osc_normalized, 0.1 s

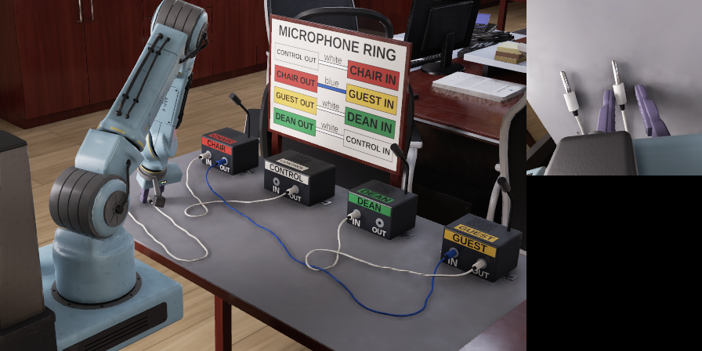R 419 319 15, 8 41 -91, 98 -22 -1, 27. Base. Camera -639 -1116 814, 66 64 -39, 70 -71 1

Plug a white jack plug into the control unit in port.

[0.000, 0.001, 0.002, 0.000, 0.000, 0.000, 0.99, 0.000, 0.000, 0.000]
